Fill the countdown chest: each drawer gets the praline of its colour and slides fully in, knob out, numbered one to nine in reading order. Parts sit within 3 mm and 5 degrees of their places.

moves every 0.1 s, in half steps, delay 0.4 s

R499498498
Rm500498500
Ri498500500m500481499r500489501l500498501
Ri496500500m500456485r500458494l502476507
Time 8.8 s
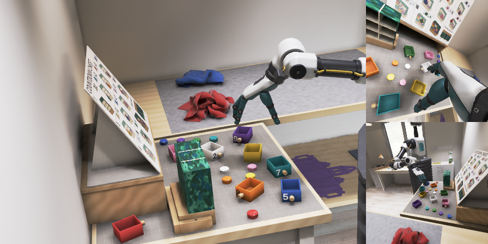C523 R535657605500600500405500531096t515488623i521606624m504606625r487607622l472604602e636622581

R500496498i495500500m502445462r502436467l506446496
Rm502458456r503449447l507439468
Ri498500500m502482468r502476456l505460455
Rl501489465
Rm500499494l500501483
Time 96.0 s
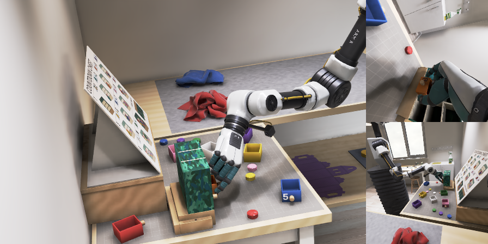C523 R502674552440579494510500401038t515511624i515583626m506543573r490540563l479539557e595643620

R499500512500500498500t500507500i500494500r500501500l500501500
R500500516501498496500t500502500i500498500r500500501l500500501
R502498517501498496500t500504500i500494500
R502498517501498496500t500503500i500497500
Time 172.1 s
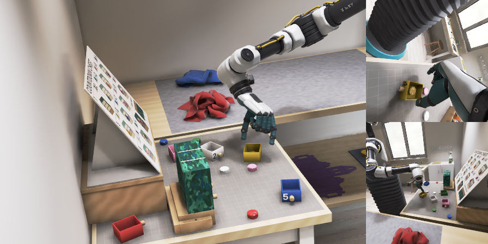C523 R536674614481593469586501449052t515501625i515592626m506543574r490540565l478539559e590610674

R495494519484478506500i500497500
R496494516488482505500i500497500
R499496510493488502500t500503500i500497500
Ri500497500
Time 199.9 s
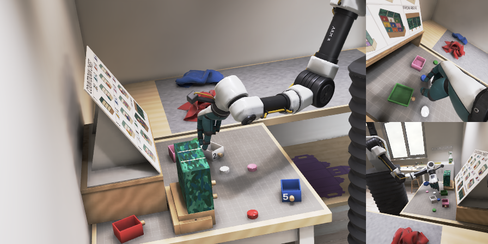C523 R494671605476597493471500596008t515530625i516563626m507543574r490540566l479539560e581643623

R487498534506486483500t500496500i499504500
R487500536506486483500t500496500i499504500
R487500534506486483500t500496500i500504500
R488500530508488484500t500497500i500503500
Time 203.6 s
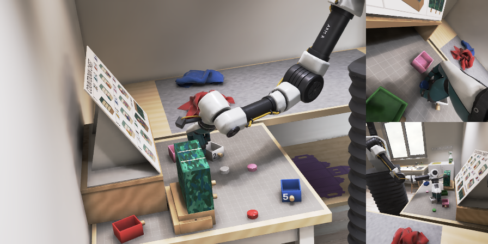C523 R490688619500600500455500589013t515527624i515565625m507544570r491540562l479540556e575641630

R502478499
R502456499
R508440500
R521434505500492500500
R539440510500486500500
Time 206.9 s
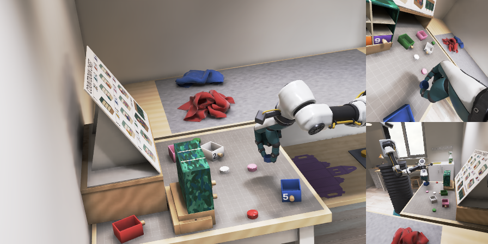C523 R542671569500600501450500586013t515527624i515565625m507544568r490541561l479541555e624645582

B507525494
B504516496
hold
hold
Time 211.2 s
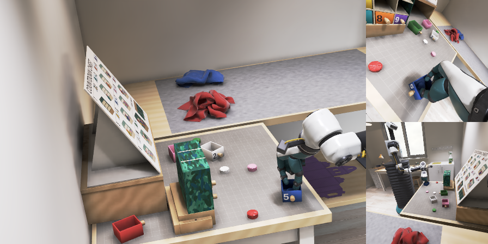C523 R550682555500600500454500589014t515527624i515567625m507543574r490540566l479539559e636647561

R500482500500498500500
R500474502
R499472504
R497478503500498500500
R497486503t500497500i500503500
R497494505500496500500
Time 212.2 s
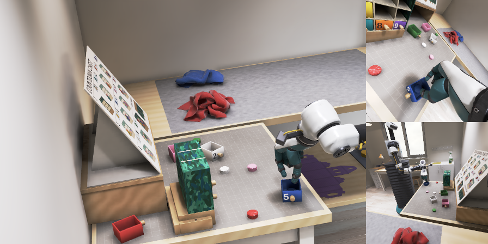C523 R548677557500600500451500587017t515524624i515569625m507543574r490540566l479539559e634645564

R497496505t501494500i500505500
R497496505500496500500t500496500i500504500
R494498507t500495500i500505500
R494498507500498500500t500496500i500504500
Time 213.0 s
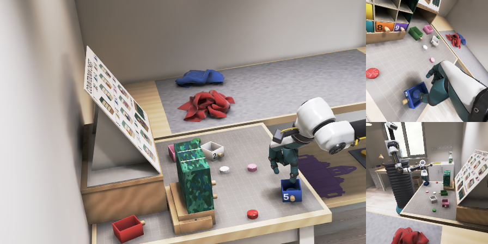C523 R546677560500600500448500585032t515514624i515580625m507543574r490540566l479539559e633644567

R494496507t500495500i500505500
R494496507500496500500t500495500i500504500
R495496505t500495500i500504500
R497498505500496502500t500496500i500504500
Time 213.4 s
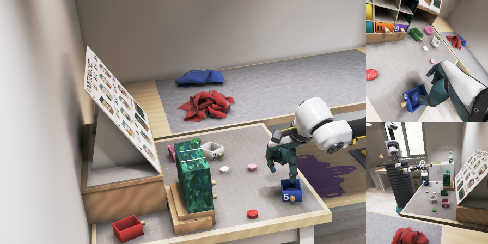C523 R545677561500600500446500584041t515509624i515585625m507543574r490540566l479539559e633643569

R497498505t500495500i500505500
R497498505500498500500t500496500i500505500
R495496505500498500500t500495500i500505500
R494496507500496500500t500496500i500504500
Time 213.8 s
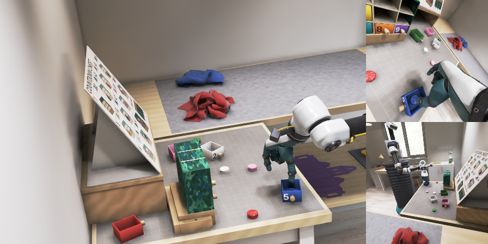C523 R543677563500600500444500583049t515503624i515590625m507543574r490540566l479539559e632642571

R494496507500496500500t500495500i500504500
R494498507500496500500t500496500i500504500
R497498505t500495500i500504500
R497498505502498500500i500503499
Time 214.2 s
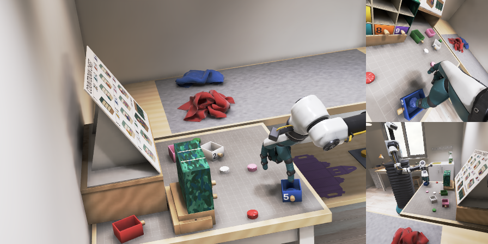C523 R542677564500600500442500581058t515497624i515597625m507543574r490540566l479539559e632642573

R497498505500498500500t501495499i501504499
R497496503500498500500
R500496502500498500500t500497499
hold
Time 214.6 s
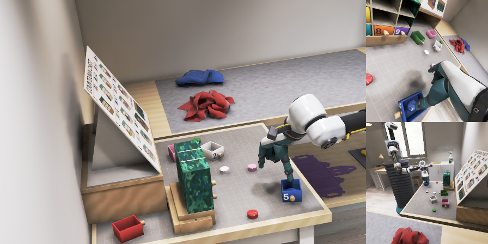C523 R541678566500600500440500580066t515491624i515601625m507543574r490540566l479539559e631641574

hold
hold
hold
hold
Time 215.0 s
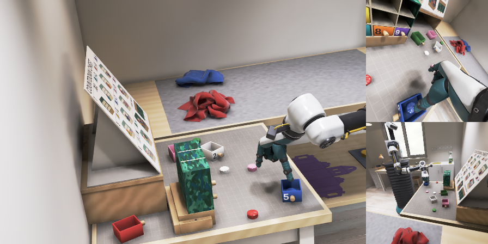C523 R540677566500600500439500579072t515488623i515605624m507543574r490540566l479539559e631640575

hold
R500506498
R501518496
R503528497
R502530499
R502522499
R500512498
hold
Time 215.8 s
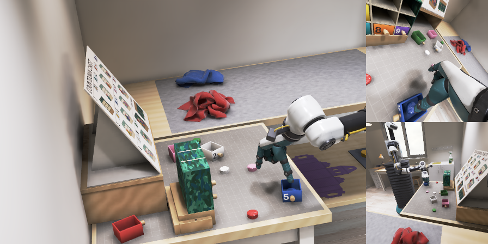C523 R540680566500600500439500579072t515488623i515605624m507543574r490540566l479539559e631641574

hold
R502498500
hold
R504498501
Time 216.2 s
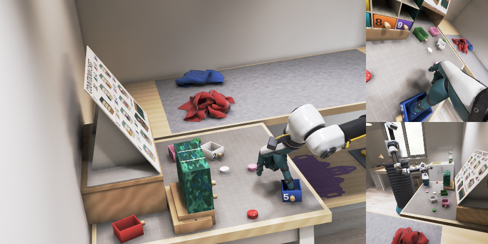C523 R540685566500600500439500579072t515487623i515605624m507543574r490540566l479539559e632642573

R504496501t500501500
hold
R500494500
R500486500
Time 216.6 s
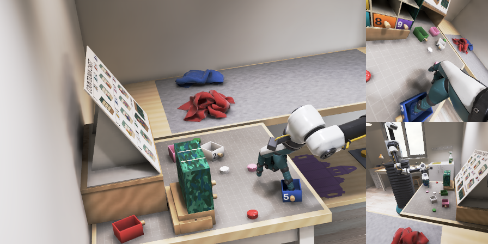C523 R540685566500600500439500579072t515487623i515605624m507543574r490540566l479539559e632642573

R500472498
R502462499
R502460499
R502472499
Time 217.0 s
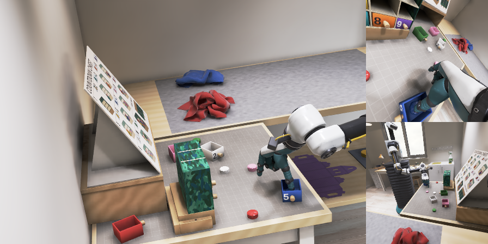C523 R541685567500600500439500579071t515488623i515605624m507543574r490540566l479539559e632642574

R500486498
hold
hold
hold
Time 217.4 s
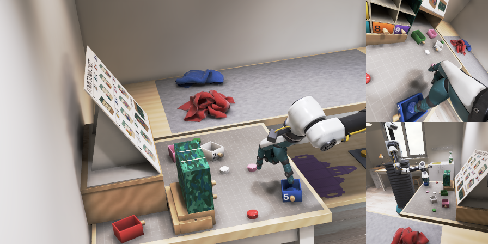C523 R541678567500600500439500579071t515488623i515605624m507543574r490540566l479539559e631640576

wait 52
Rt500502501i500498501
R503496497502496499500t500500501i499500500
R504494493505492497500t500502501i500498501
R506494485508486494500
R505492479509480488500t500504501i500496501
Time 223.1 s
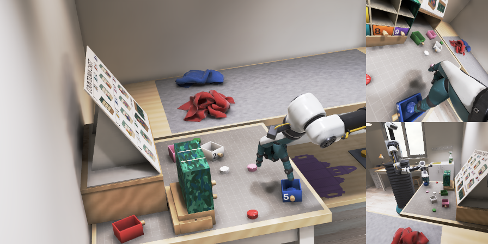C523 R541677567500600500439500579071t515488623i515605624m507543574r490540566l479539559e631640576

R508492477512476486500t500506502i500495502m500500499r500500499l500501500
R508492475514474487500t500504500m499500500r500499500
R510492476516474487500t500503501i500496501m500500499r500500499
R510492476516474487500t500503501i500496501m500500498r500500498l501500498
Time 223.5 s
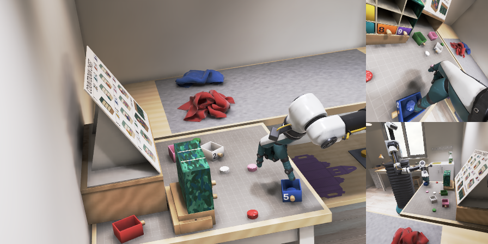C523 R542677564505600505432500573067t515491624i515602625m507543574r490540566l479539559e631641573

R510492476517474488500t500502500i500501499m500500501r500501500l501500500
R508492475517474490500m500500501r500500501
R511494474517474490500i500503498
R511494474517474492500t500506499i500498498
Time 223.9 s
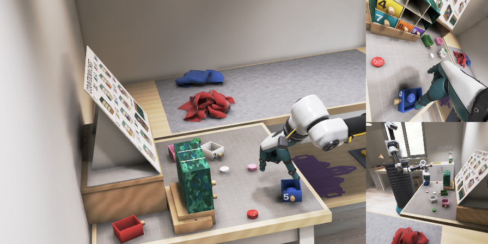C523 R543676561512598515421500561059t515495625i515595627m506543574r490540565l478539559e631643567

R511494474518474492500t500503499i500497498
R510492476518474492500t500508500i500500499
R512492476518472492500i500511499
R512492476518474494500t500503500i500501500
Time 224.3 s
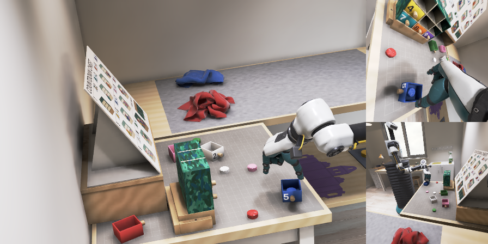C523 R545675556515594531410500543056t515498625i515593627m506543574r490540566l479539559e633646560

R512494476519476497500t500503500i500491500m500500498r500500498l500500499
R512494478517478498500t500504500i500490500m500501500r500500501l500500501
R510496484513482499500t500504500i500492499r500500501
R507496489509488498500t500504500i500501500m500500501r500500501l500500501
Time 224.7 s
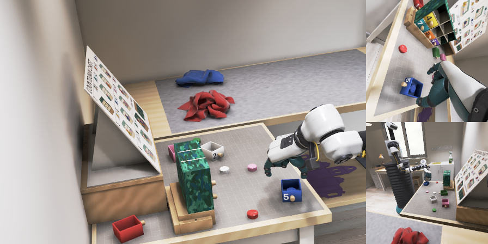C523 R547673552513589544404500527051t515505625i515598626m506543574r490540566l479539559e636648554

R504498493504494499500t500505500i500499500m500500498r500500497l500500498
Rt500501500i500498500m500499500r500500499l500500499
Rt500502500i500494500m500500498r500500498l500500498
R502496500t500499500i500498500m500500501r500500502l500500501
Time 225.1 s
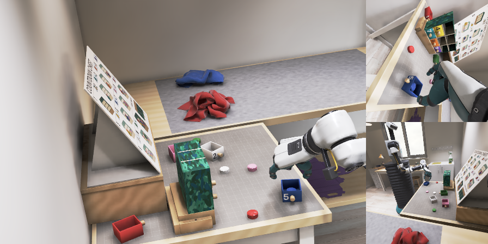C523 R549673549507583556401500513041t515509625i515586626m506544574r490540566l479539560e640649550

Rt500503500i500498500r500500501
Rt500499500i500501500m500500502
hold
hold
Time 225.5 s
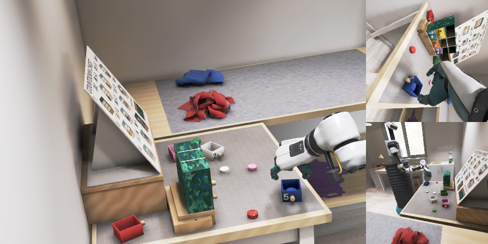C523 R549673548507583556401500512037t515511625i515583626m506544573r490540565l479539558e640649550

hold
R502514499
R503532497
R503550497
R503554497
R503544497
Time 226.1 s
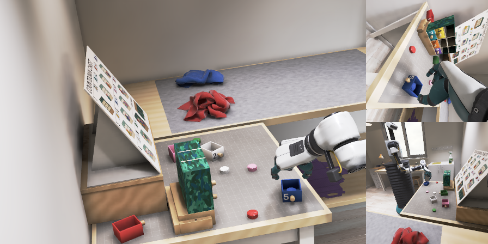C523 R549673548506583556401500512038t515511625i515584626m506544574r490540566l478539559e641649550

R502526499
hold
hold
hold
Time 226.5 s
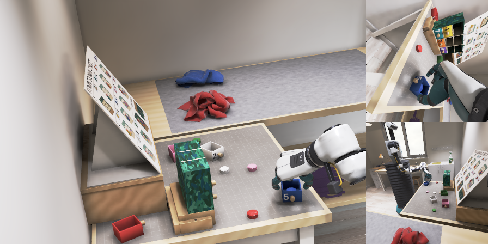C523 R549683548507582556401500512038t515511625i515584626m506544574r490540566l478539559e643650549

Rt500505500i500491500
hold
Ri500496500
Rt500499500i500498500
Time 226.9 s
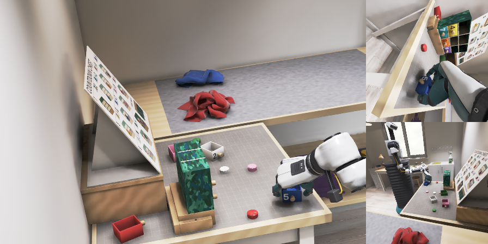C523 R549686548507583556401500512038t515511625i515584626m506544574r490540566l478539559e643650549

Rt500505500i500492499m500500499
Rt500512498i501485497m500500497r500500497l501500498
Rt501518497i502482496
Rt501518497m500500497r500500497l501500497
Rt501519497i502483496m500500497r500500497
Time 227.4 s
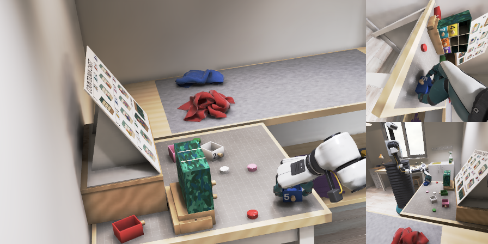C523 R549686548507583556401500512032t515513625i515576626m506544574r490540566l478539559e643650549

Rm500500497r500500497l500500498
Rm500500497r500500497l500500498
hold
Rm500500497r500501497l500501498
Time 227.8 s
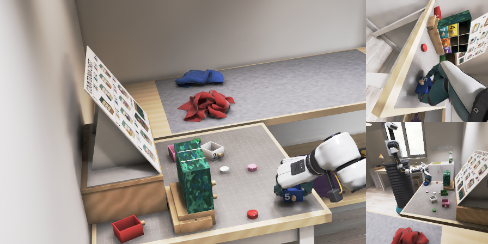C523 R549686548507583556401500512029t515515624i515574625m506544570r490540562l479539556e643650549

hold
R500488498m500500497l500501498
R500476498500498498500
R500456498m500501498r499501499l500501498
R500442498500496500500
R496440499500486500500
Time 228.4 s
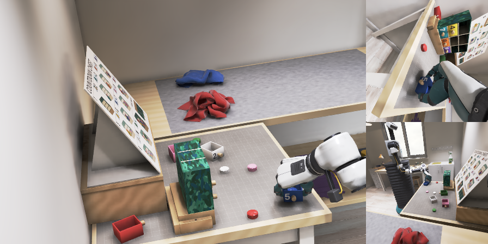C523 R549685548507583556401500512029t515515624i515574625m506544565r490541558l479541553e643650549

R491450502502478500500m500501499r500501499
R487468503502470500500
R483482502502464499500
R481488503502460500500
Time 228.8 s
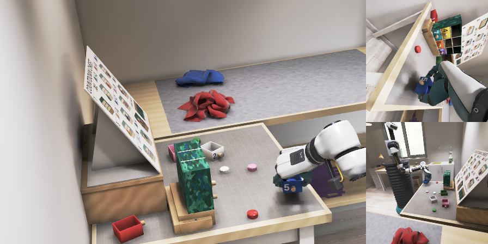C523 R548675548504583556400500507029t515515624i515574625m506545564r490541557l478541551e642650550

R483490504502460500500
R484490504500460500500
R483490502500460500500
R481488503500460502500
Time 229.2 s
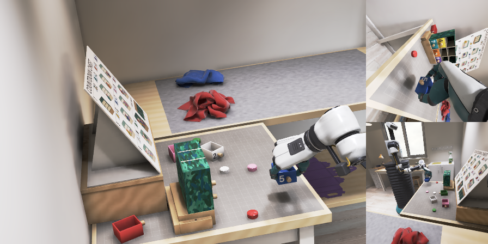C523 R544671549489582557402501480030t515515624i515574625m506546563r490542556l478541551e642649558

R483490504501460502500
R483490504502460500500
R483490504500462500500
R482488506500462500500
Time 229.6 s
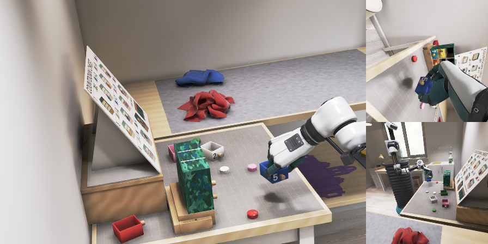C523 R539669550473581552412500453030t515515624i515574625m506546563r490542556l478541551e642646570

R482488506500460502500
R481490503500460502500
R481490503500462502500
R483490504500462502500
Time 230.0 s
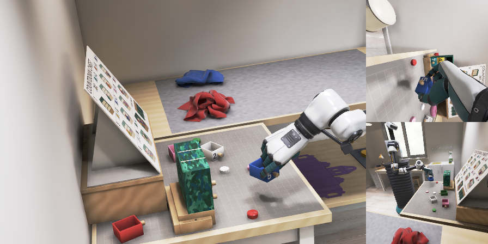C523 R535668550461581544426501433030t515515624i515574625m506546563r490542556l478541551e639640584

R484490504500464500500
R482490506500466500500
R484492504500470502500
R486492505500472502500
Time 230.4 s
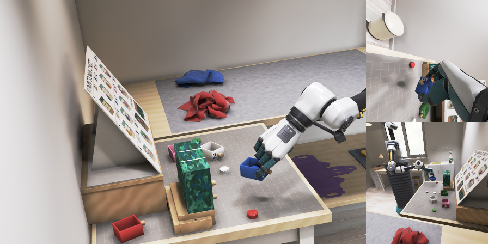C523 R530666551448580530450500413030t515515624i515574625m506546563r490542556l478541551e635629597

R487492503500474500500
R487490503500476500500
R489492501500476502500
R489492501500478502500
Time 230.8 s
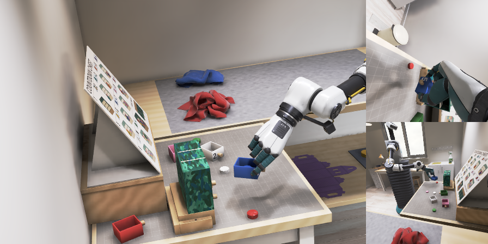C523 R527666552443580520467500406030t515515624i515574625m506546563r490542556l478541551e630619604

R489492501500480500500
R491494502500480500500
R491494502502480500500
R493494502502482500500
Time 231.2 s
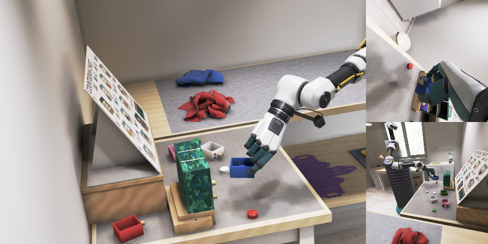C523 R524664552439579509485500401030t515515624i515574625m506546563r490542556l478541551e626613607

R494492500500484500500
R496494501500488500500
R496494499500490500500
hold
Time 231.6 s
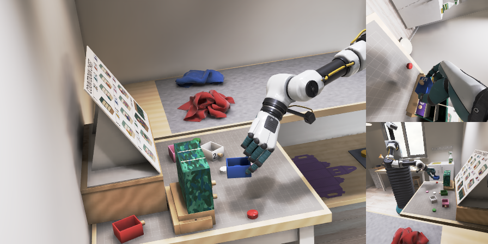C523 R522664553438579502497500400030t515515624i515574625m506546563r490542556l478541551e623610607

hold
hold
hold
hold
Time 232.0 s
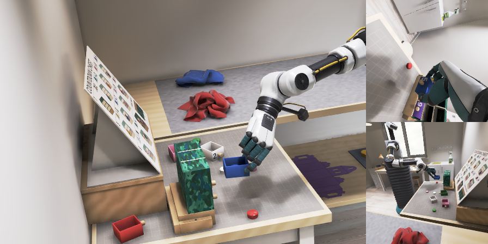C523 R521663553438579498504500400030t515515624i515574625m506546563r490542556l478541551e621609606

hold
R491500496499506510500
R479504493499510518500
R474510489499514522500
R470508488500514523500
R474508489499510518500
R477504492501506513500
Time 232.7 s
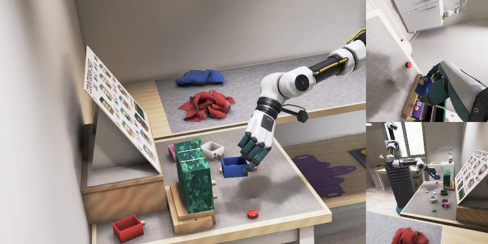C523 R518664553433574500500500400030t515515624i515574625m506546563r490542556l478541551e622612605

R481500495
R485500494
R491500494
R496502493
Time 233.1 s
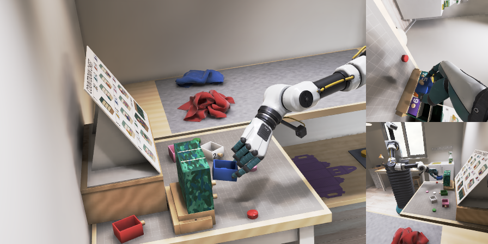C523 R512666551425566505493499400030t515515624i515574625m506546563r490542556l478541551e623621598

R500504492
R500506492
hold
R499496498
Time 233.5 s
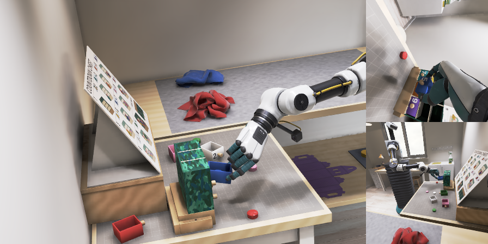C523 R510667550425566505493500400030t515515624i515574625m506546563r490542556l478541551e622623594

R496492501501498496500
R491490502500494492500
R488486505500490485500
R486482507501486480500
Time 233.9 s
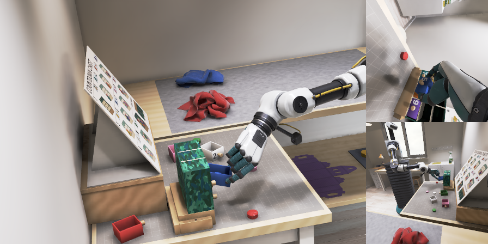C523 R509668550425566505493500400030t515515624i515574625m506546563r490542556l478541551e622625593

R481478510502482476500
R480480507501480478500
R487486503500486485500
hold
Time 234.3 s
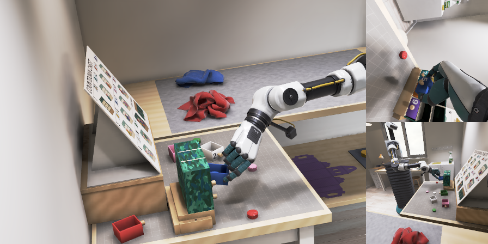C523 R507666551433574500501501400030t515515624i515573625m506546563r490542556l478541551e616621591

hold
hold
hold
hold
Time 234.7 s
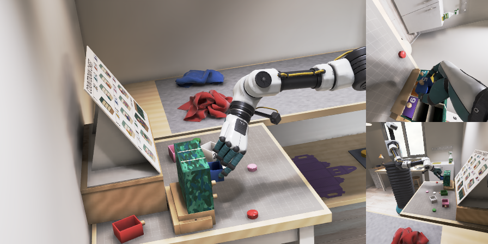C523 R504664551440579494509500400030t515515624i515573625m506546563r490542556l478541551e608618585

R498494500502500500500
R492494500502498499500t502519497r500501499
R486494499
R484496496
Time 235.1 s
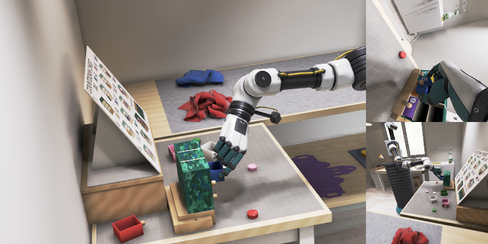C523 R504664552440579495509500400030t515515624i515573625m506546563r490542556l478541551e608618585

R484496496
R486496497t501514498i501487498
R492494498t500505500i500496500
Rt500499500i500501500
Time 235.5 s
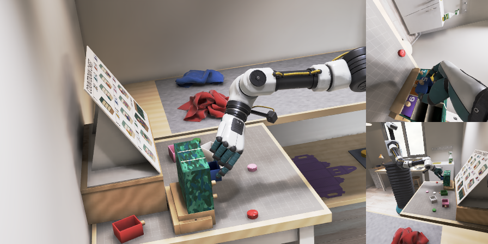C523 R501664551440580495510501400030t516515624i515574625m506546563r490543556l478541551e605618581

Rt500497500i500503500
Rt500495500i500504500
Rt500494500i500508500m500499505r500498504l500500503
Rt499497500i500506500m500498507l500499503
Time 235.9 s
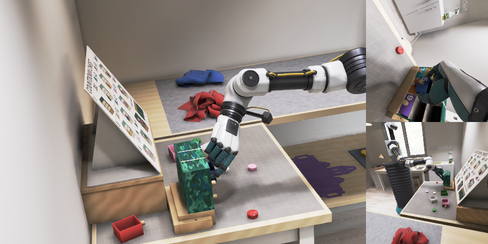C523 R499664551440580495510501401032t516514624i515576626m506546563r490543556l478541551e602617578

Rt499500500m500498507r500498507l501498506
R506496500t500502500m500500506l500499504
R518496501m500500505r500500504l500500503
R534496502t500501500r500500502l500500502
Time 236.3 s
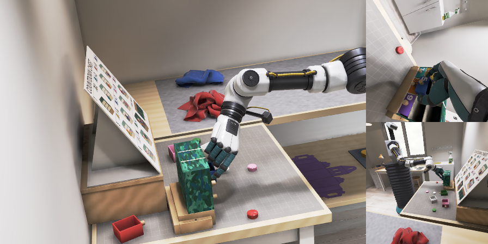C523 R499664551440580495510501400040t515508624i515582626m506544567r490541559l478541553e602617578

R544496505r500500502
R542496506i500499500r500500502l501499502
R527496507500498500500t500505500i500494500m500500499r500500501
R512496509500498498500t500504500i500496500m500500501r500500501
